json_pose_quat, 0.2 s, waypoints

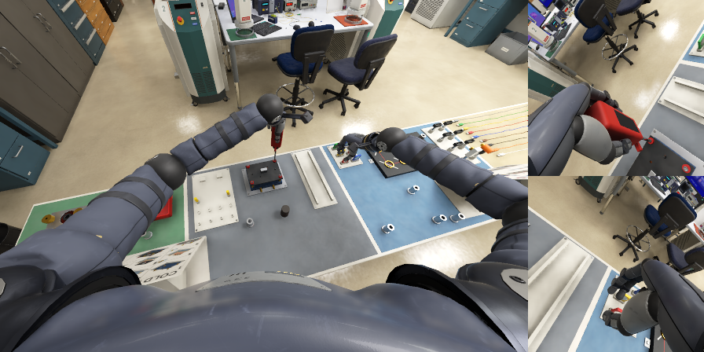R 575 -337 152, 0 0 -100, 97 24 0, 25, tips 15 27 125, 24 67 126, 6 66 125, -10 40 66, -22 39 60. L 609 -60 236, -1 -1 -100, -97 24 0, 36, tips 16 -21 124, 22 -72 125, 4 -71 125, -13 -69 120, -28 -67 109. Base. Head 0 59. Camera 117 -1 735, 52 0 -85, -1 -100 0
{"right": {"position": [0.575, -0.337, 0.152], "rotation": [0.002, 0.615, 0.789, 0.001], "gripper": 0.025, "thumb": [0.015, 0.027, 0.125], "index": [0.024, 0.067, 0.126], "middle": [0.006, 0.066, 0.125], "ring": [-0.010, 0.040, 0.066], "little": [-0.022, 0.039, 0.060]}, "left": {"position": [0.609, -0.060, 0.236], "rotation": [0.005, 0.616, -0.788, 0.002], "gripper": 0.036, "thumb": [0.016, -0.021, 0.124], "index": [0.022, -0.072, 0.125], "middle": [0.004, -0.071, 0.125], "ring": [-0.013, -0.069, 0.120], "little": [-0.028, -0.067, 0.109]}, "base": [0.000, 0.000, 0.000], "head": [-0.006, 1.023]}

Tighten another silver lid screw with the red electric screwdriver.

{"right": {"position": [0.576, -0.337, 0.152], "gripper": 0.026, "ring": [-0.010, 0.040, 0.065], "little": [-0.021, 0.039, 0.060]}, "left": {"position": [0.609, -0.059, 0.231], "rotation": [0.006, 0.616, -0.788, -0.001], "gripper": 0.021, "thumb": [0.018, -0.052, 0.115], "index": [0.021, -0.056, 0.121], "middle": [0.004, -0.064, 0.123], "ring": [-0.012, -0.063, 0.119]}, "base": [0.000, 0.000, 0.001]}
